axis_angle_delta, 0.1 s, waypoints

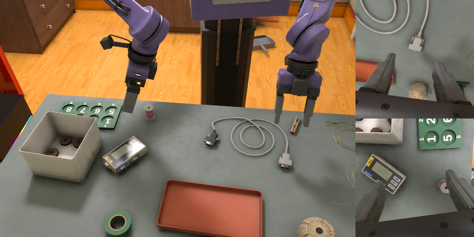R 494 -358 150, 0 -35 -94, -100 3 -1, 94. L 592 54 122, 34 -9 -93, 24 97 0, 60. Camera 1180 -227 718, -72 -1 -70, 4 100 -5

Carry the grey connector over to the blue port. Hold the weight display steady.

right position: 3.3 0.7 -4.8; rotation: -0.21 -0.06 0.98 25.1
left position: 2.0 -0.2 -3.4; rotation: -0.19 -0.81 -0.55 6.4
